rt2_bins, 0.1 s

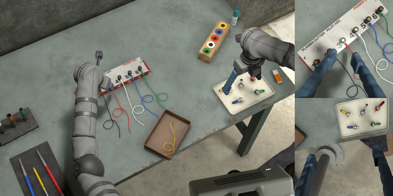R 470 -369 234, 0 0 -100, 0 -100 0, 124. L 762 57 104, 28 -29 -92, -73 -68 -1, 33. Camera -113 305 1624, 43 -21 -88, -45 -89 0

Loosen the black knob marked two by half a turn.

0 128 128 128 128 128 128 0 134 130 120 123 125 130 187
